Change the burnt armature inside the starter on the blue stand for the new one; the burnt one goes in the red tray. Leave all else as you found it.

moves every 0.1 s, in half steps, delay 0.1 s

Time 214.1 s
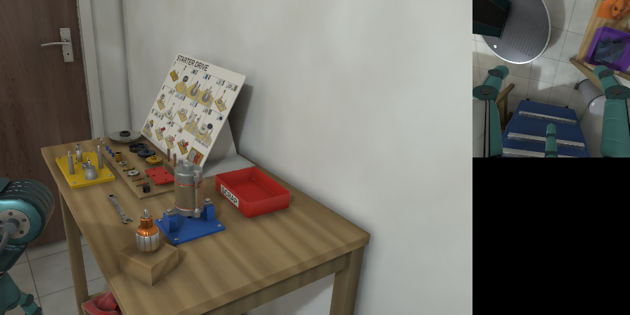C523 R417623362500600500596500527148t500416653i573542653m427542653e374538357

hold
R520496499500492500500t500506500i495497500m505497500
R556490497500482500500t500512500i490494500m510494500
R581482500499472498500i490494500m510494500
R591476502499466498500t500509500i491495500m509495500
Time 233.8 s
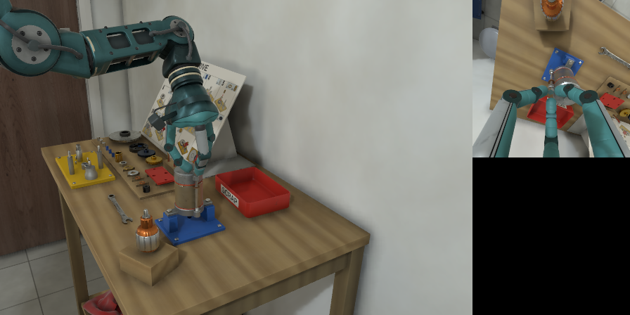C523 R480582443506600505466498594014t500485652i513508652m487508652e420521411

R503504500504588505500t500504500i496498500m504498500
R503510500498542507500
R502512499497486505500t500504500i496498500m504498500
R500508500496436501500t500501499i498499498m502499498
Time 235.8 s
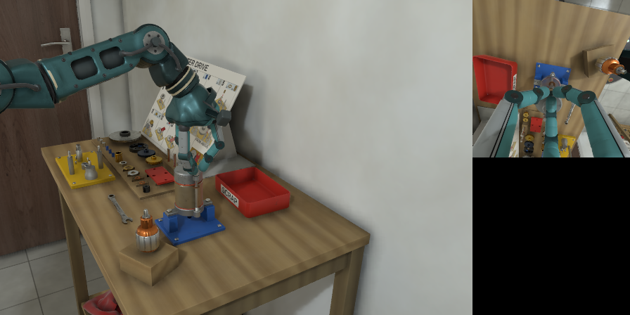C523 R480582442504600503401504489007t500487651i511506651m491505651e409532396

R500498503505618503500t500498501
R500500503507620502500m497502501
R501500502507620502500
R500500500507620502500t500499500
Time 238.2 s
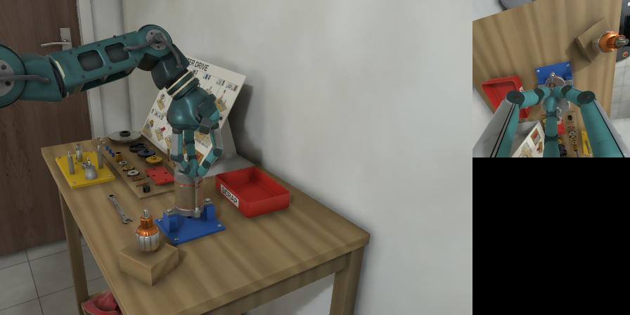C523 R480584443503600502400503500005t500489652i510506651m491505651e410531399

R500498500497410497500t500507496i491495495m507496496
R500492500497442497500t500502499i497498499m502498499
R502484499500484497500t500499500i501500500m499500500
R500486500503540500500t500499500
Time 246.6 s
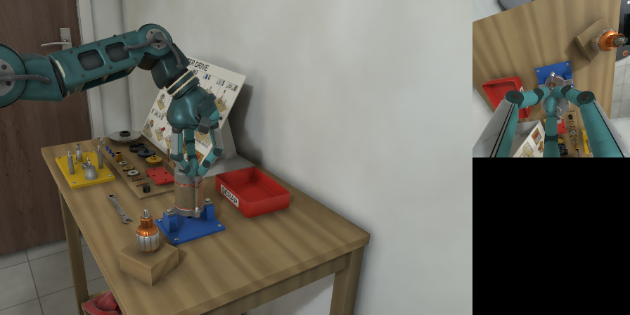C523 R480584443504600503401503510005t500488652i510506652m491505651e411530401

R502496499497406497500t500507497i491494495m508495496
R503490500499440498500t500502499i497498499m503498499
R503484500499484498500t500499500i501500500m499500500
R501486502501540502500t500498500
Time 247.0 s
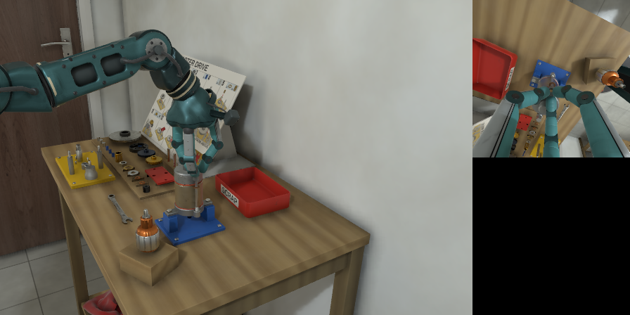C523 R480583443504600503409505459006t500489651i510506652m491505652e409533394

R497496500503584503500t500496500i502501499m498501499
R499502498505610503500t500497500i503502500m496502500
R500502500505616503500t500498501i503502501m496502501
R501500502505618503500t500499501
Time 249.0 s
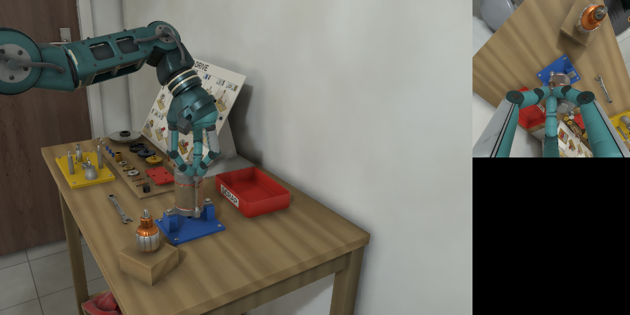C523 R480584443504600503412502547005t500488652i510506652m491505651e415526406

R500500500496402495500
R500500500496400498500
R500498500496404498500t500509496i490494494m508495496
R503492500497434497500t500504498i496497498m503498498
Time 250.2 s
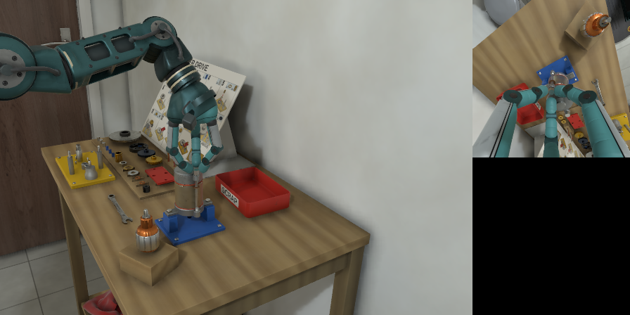C523 R480582443504600504423501564013t500485652i513507652m487507652e416525407

R500500500508620501500
R500498500508620504500
R500498500507618505500t500501500m500500501
R502504499502584506500t500505500i496498500m504498500
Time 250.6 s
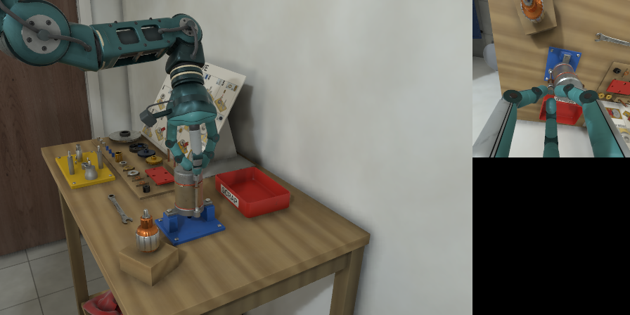C523 R480582443506600505489496599014t500485653i513508652m486508652e424517413

R503512497500538506500
R501514502497480503500m504497500
R500506503497432500500t500502498i497498498m504498498
R498502501496406498500t500506496i493496495m507496495
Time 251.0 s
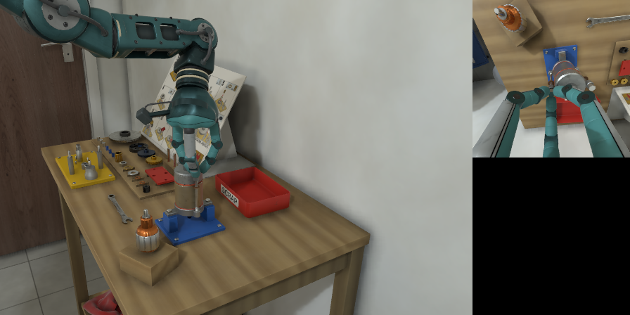C523 R480584443504600503502497600008t500488653i511506653m490506653e430510416

R500500500495400497500t500508496i492495495m508495495
R498500501496400495500t500509496i491495495m509495495
R498498501496400495500t500510496i490494495m509494495
R498498501496400495500t500511495i489494494m510494494
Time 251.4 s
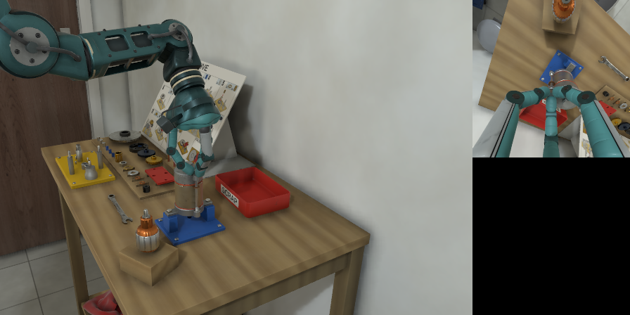C523 R480584443503600503430500571006t500488652i510506651m491505651e417524408

R500500500496400495500i489493493m511493493
R500500500497402497500t500511494i488493493m511493493
R500498500497402497500
R500498500496400495500
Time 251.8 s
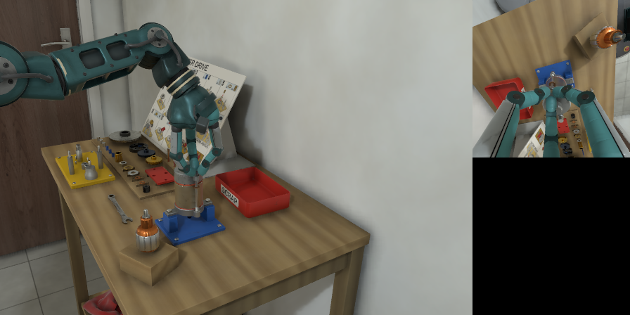C523 R480584443503600503401503516005t500489652i510506652m491505651e412530401

R500498500496402495500t500510495i489493494m510494494
R500498500497430497500t500504498i495497498m504497498
R501498502499468498500t500499500i500500499m499500500
Ri501500500
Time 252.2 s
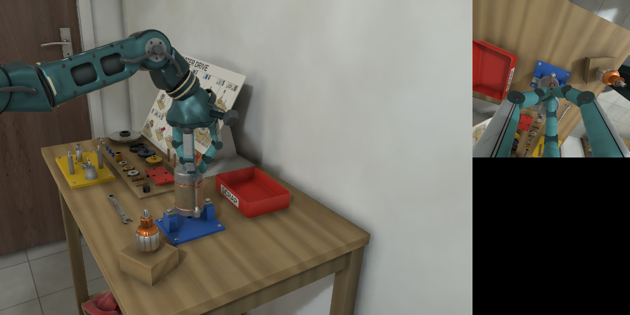C523 R480583443504600502409505458007t500488652i511506652m491505652e409533394

R503500500t500498500i501501500m499501500
R502500499t500498500i501501500m498501500
Rt500497500i501501499
Rm499501499
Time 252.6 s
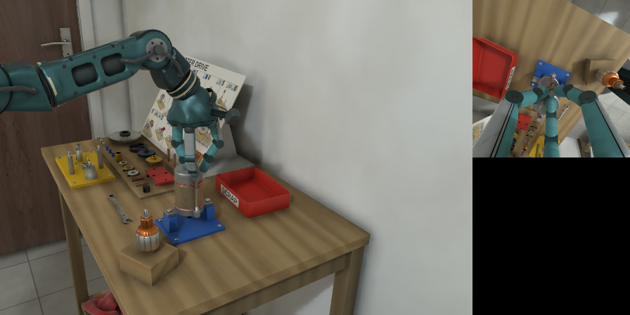C523 R480583443504600503409505458011t500486652i513507652m489506652e409533394

Rt500499500
R499496498m499500500
R499488498500502500500i500500501m499501501
R500488500501534502500
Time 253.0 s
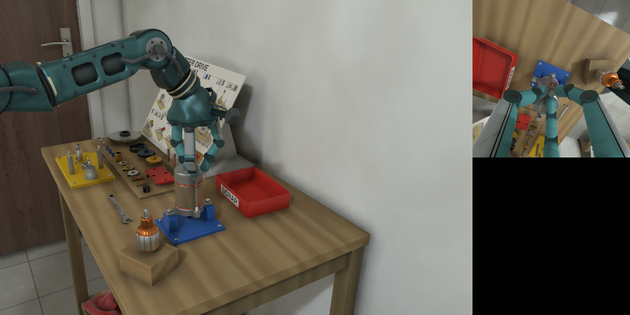C523 R480583442504600503409505458013t500485652i513508651m488507651e409533394

R498494501503576503500i500500501m499501501
R498498501505606503500
R501500502505618503500
R503500503504620502500
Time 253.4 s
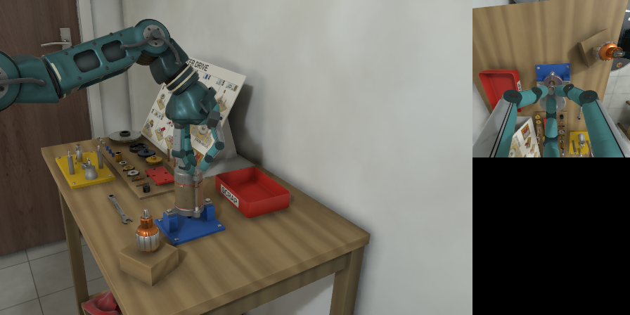C523 R480581442503600503401503513014t500485652i513508653m487508652e410531398

R501498502504620502500
R498498501507618502500t500499500
R500498500508620501500
R500500500508618504500
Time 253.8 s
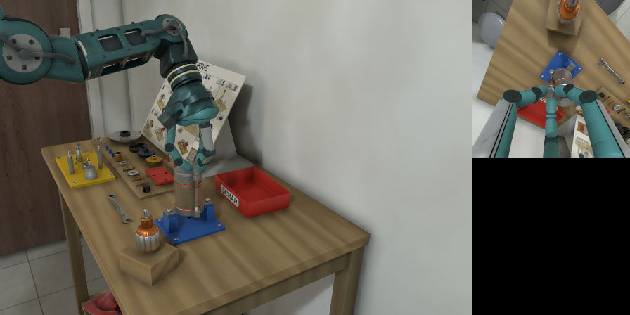C523 R480581443505600504446499584014t500484652i513508653m487508652e418523409

R501500502507618505500
R502498499504590505500
R502498499501542502500
R500500497501510502500
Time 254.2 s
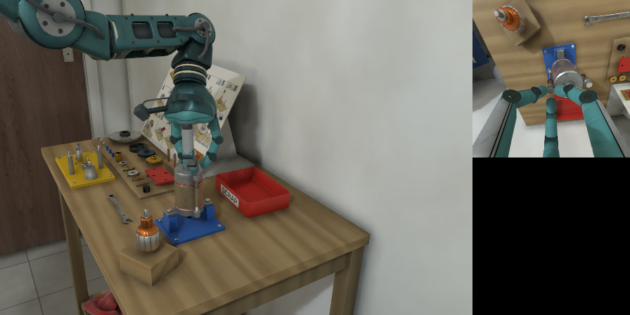C523 R480581443506600504515495599015t500484652i513508653m487508652e429512415

hold
Ri499500500
R501506502498498501500t500505500i496497500m504498500
R501514502497494503500
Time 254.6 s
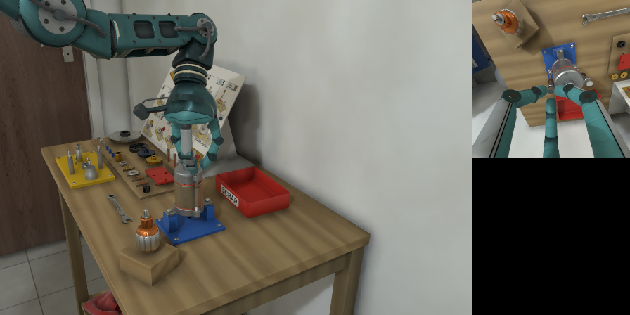C523 R480582442506600504516495599013t500485652i513507653m487507653e430510416

R501514502497472503500t500505500m504498500
R501508502497440500500t500503499i496497498m504498498
R500502500497420497500t500506497i491495495m508496496
R498500501496414495500t500510494i486492491m512493492
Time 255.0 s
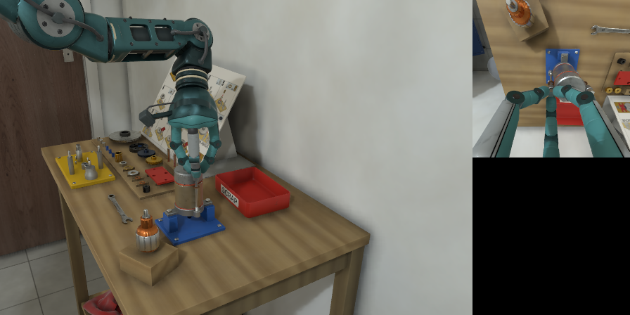C523 R480584443504600503487497599007t500487653i510506653m490506652e428512415

R500500500496412495500t500511494i486492491
R498500501495412497500
R500498500496414498500
R500498500497414497500t500510495i488493493
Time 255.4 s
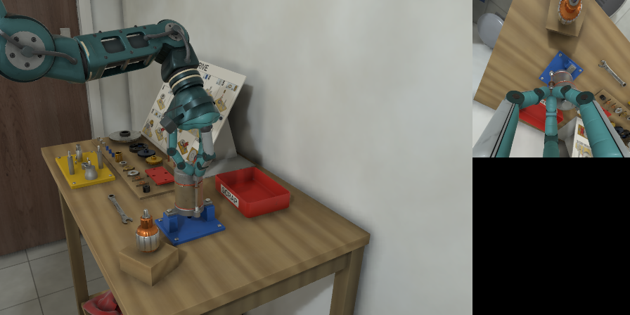C523 R480584443503600503425501567005t500488652i509505652m491505651e417524408

R500500500497436497500t500505498i494496497m505497497
R500500500499468498500t500499500i499500500m500500501
Rt500499500i501500500m499500500
Rt500498500i501501500m499501500
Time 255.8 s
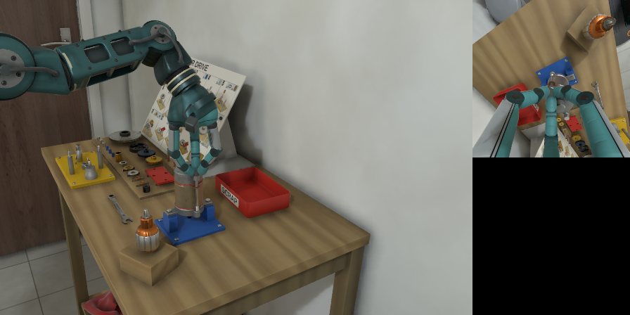C523 R480583443504600503409502542007t500487653i510506653m490506652e413528404

Rt500498499i502501499m498501499
hold
Rt500499500i501501499
hold
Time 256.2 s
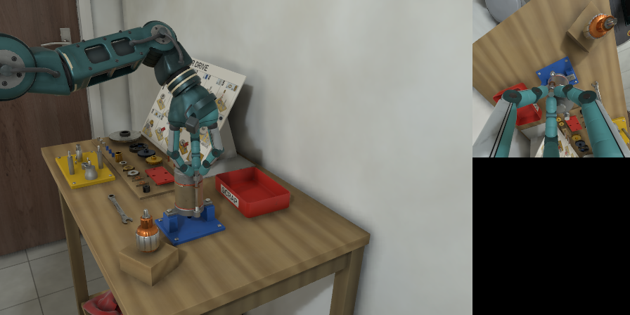C523 R480583443504600503409502542012t500485652i512507652m489507651e413528404

R500496500m499501501
R500488500i501501501
R500482500502510499500m498501501
R498482501503526500500t500499500
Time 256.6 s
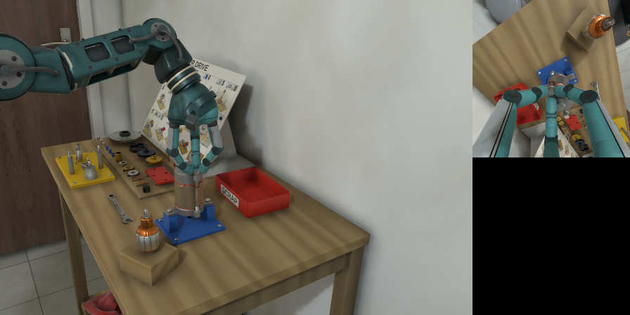C523 R480582443504600503410502543013t500485652i513508652m487507652e413528404

R490488513503546503500
R482494531503564503500
R475498542504576502500
R470500549505582503500
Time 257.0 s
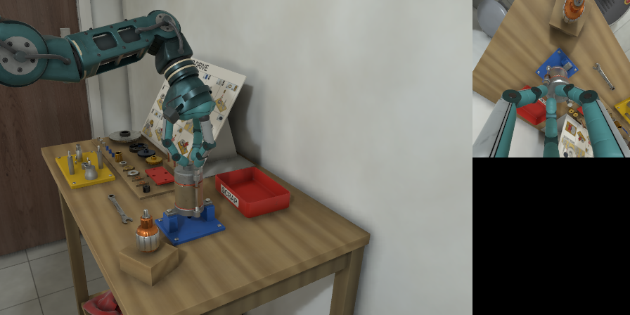C523 R477580447504600504431500573015t500484652i514508653m486508653e416524409

R469500547505578503500
R474498540504570502500
R482502528504558502500
R490508516504550502500
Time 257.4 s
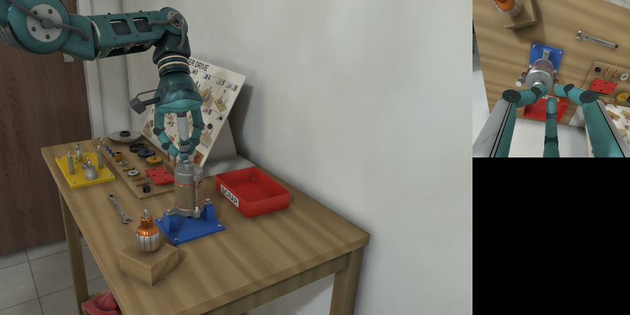C523 R471580456505600505478496598015t500484652i514508653m486508653e421514420

R496512508503538503500
R500512503501528502500
R501508502501516502500
hold
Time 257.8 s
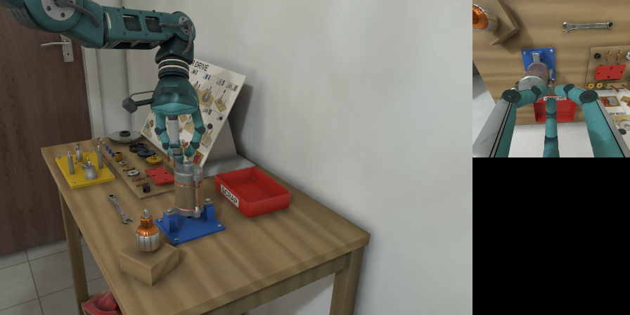C523 R470582458505600505505495600015t500484652i514508653m486508653e426506424

hold
Ri499500500m501500500
R502508499498496501500t500504500i495497500m504497500
R502514499497494503500
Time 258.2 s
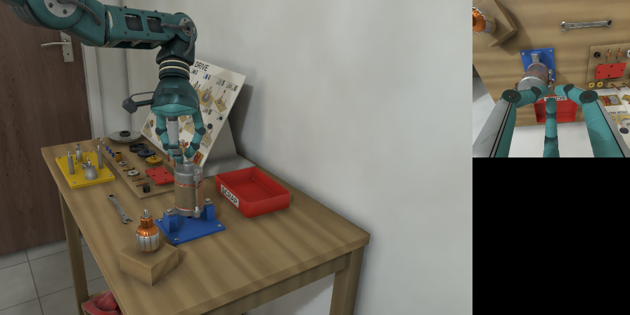C523 R470583457505600505504495600014t500485652i513507653m487507653e426505425

R502510499t500504500i495497500m505497500
R500504500497492500500t500505500i499500499m505497499
R500502500499460498500t500506497i490494494m508495495
R500504500497426497500t500517490i476486483m522487484
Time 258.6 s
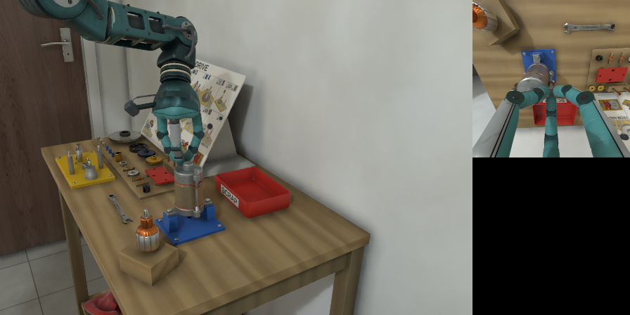C523 R471584457504600504498497600008t500488653i512507653m490506653e427503426

R499504498497406497500t500527481i465480469m532482471
R499502498496400495500t500528480i463478465m534481468
R499506496496400495500t500521485i469482472m528484474
R502508496496400495500t500522484i469482471m529483473
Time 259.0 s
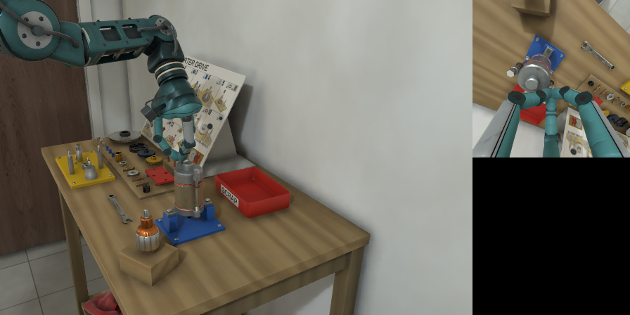C523 R470583458503600505436499577000t500493649i507504650m495503649e418517419

R503508495496400495500t500496502i500500501m498501501
R503508495495398494500t500507496i486492491m512493492
R505508496495400494500t500518488i474485478m524486479
R503510497496400495500t500525482i467481469m531482470
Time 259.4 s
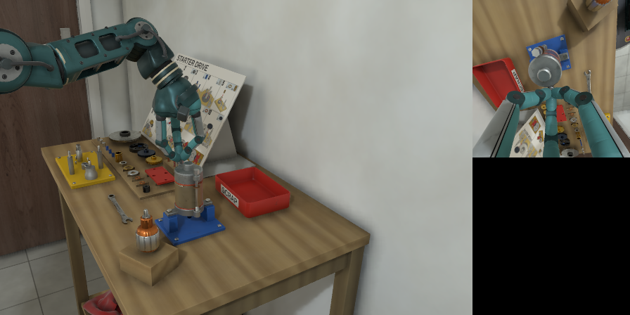C523 R470583458503600504401502516000t500492650i507504651m494503650e410527409

R503510497496400495500t500523483m531482471
R504508499496404495500t500522484i468482470
R504502499497434497500t500517489i475485479m524486480
R504494499500476497500t500503497i491495493m508495494
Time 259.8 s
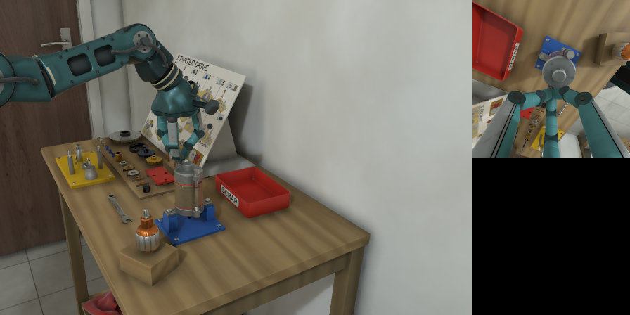C523 R470583457503600503413504451000t500494649i506504650m495503650e407531401

R503492500503532500500t500492503i505503501m494503502
R503494500503580503500t500491503i508504502m492505503
R500498500503606503500
R501498502504616502500
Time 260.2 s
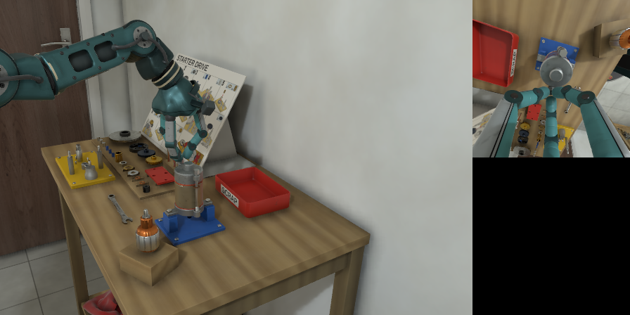C523 R470582457502600504402503480009t500486652i511506651m489506651e407531402

R500498503505618503500
R500500503507620502500
R501500502507620502500
R503500500507620502500
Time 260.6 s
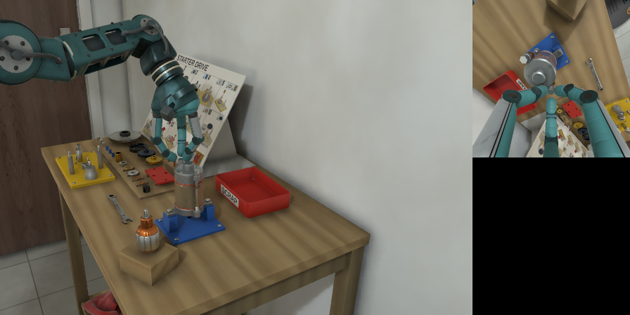C523 R470582457505600505421500561015t500484652i514508652m486508653e412524412

R502498499507620505500
R500498500508616506500t500501500m501499500
R503504500502584506500t500504500i496498500m505497500
R502514499497538505500
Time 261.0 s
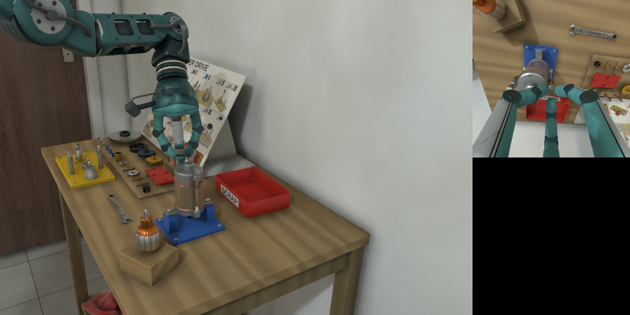C523 R470582458506600506493494600014t500485652i514508652m487508653e422512422

R500512497495480504500t500504500
R499506498496432501500t500504498i495497497m506496496
R499504498497408497500t500512494i485491490m515491490
R499502498496400495500t500518489i476486482m523487482
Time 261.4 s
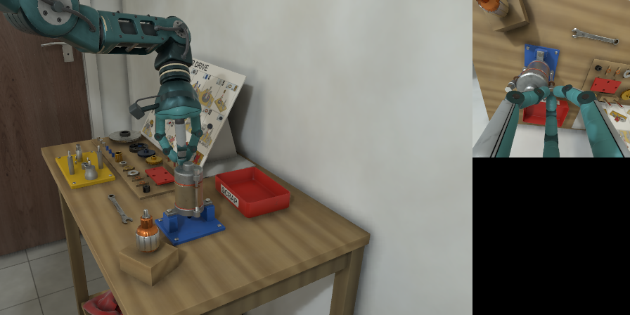C523 R471584458503600504471497596006t500488652i511506652m491505652e424509424

R499502498496400495500t500520488i475486481m524486481
R499502498496398495500i476486482
R500508497496398495500t500514491i479488485m520488484
R500508497496398495500t500515491i479488484m521488483
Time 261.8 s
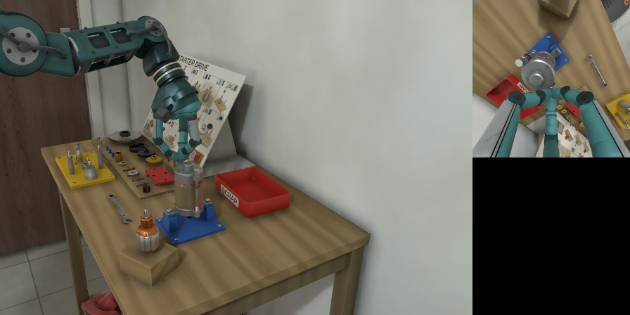C523 R470583458503600504411501545000t500493649i507504650m495503650e412525412

R502508496496400495500t500515490i478487483m522487482
R503508497496400495500t500516490i477487482m523487482
R503508497496400495500t500517489i476486481m524486480
R503508497496400495500
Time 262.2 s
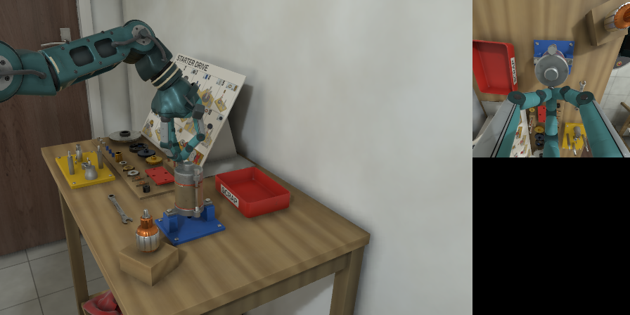C523 R470583458503600504401503484000t500493649i507504650m495503650e408530405

R504502499499428496500t500513492i480488485m520488485
R504494499500468497500t500503498i492495495m508496495
R504492499500522500500t500493502i504502501m495503501
R503494500501572502500t500491503i507504503m492505503
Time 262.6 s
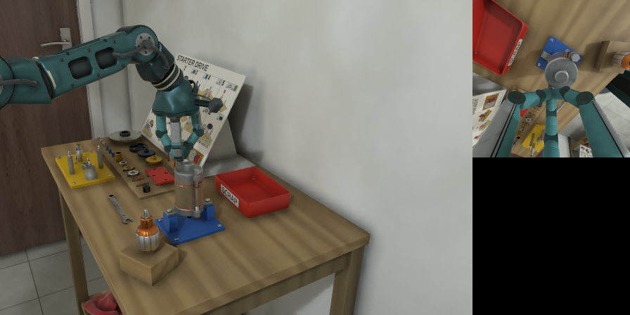C523 R470583457503600503412504452000t500491650i507504650m493504650e407532400

R500498500504602502500
R498498501505614503500m495503502
R500498503505620503500
R501500502505620503500
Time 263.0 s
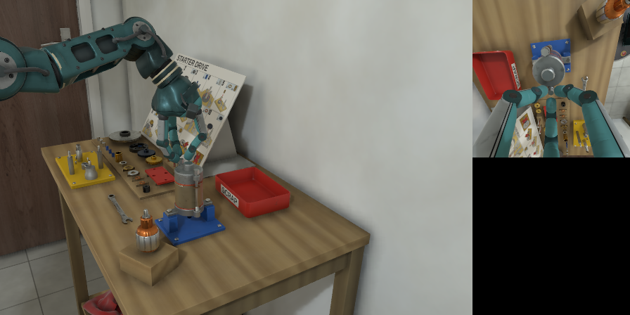C523 R470582457503600504402502518014t500484652i513507652m487508653e408529406

R501500502507620502500
R501500502507620502500
R500498500507618505500
R500498500508618506500
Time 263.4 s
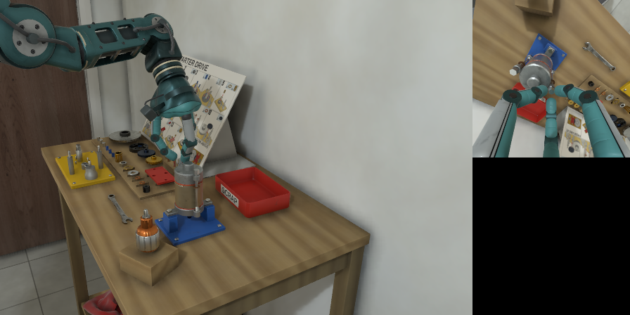C523 R470582458506600506450498587015t500484653i513508652m486508653e416519417

R502504499504594505500t500505500i496498500m504497500
R503512500497548505500
R500514500495492504500t500503500i498499500m502499500
R500506500496442501500t500507497i490494495m509495495
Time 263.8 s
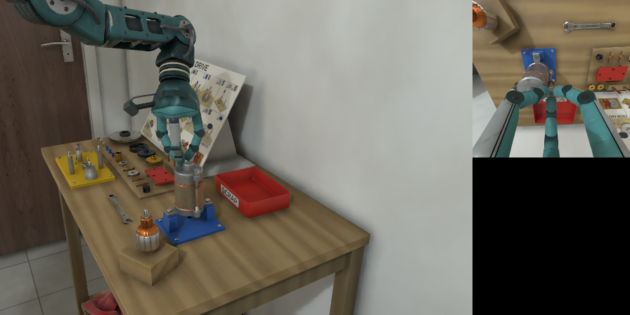C523 R471584458505600504500496600008t500487653i511506653m489506653e426505425

R499504498496412498500t500514492i483490489m516491489
R499504498497400497500t500516491i480488486m519489487
R499504498496398495500m516491489
R500506497496398495500t500514492m511494493
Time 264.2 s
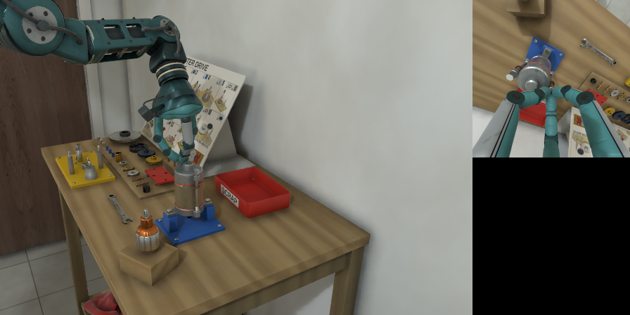C523 R470583458503600504443498582000t500491651i508505651m495503649e419515420

R500508497496398495500t500508496i488493493m510494494
R500510497496398495500t500508495i487492492m511494493
R500510497496400495500t500509495i486492491m512493492
R502510496496400495500t500510494i485491490m513493491
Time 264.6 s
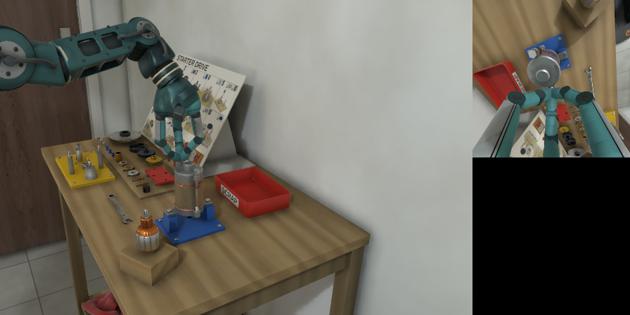C523 R470583458503600504403502523000t500492650i507504650m494503649e410526410

R503510497496400495500t500511494i484491490m514492491
R503510497496398495500i483490489m515491490
R503504497496420495500t500510494i485491490m513492491
R503496497500460497500t500503498i493496496m505497497
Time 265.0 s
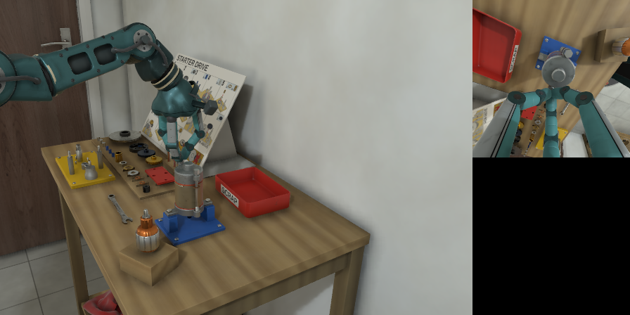C523 R470583457503600503413504450000t500493650i507504650m494503649e407532400

R504494499500510500500t500495502i503502501m496503502
R503494500501562502500t500492502i507504502m492505503
R500496500503598503500t500493502
R499498498505614503500
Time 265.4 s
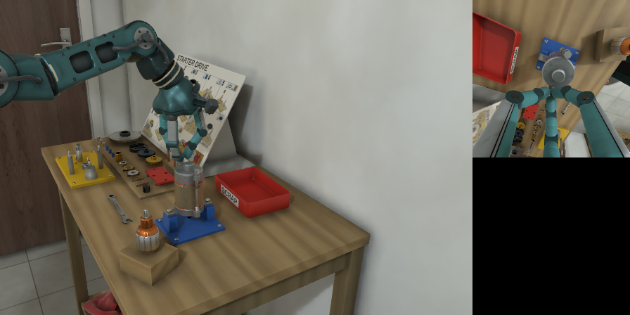C523 R471582457503600503404503473008t500487652i510506651m490506651e407531401

R498500501505618503500
R500500503505618503500
R500500503507620502500
R501500502507620502500
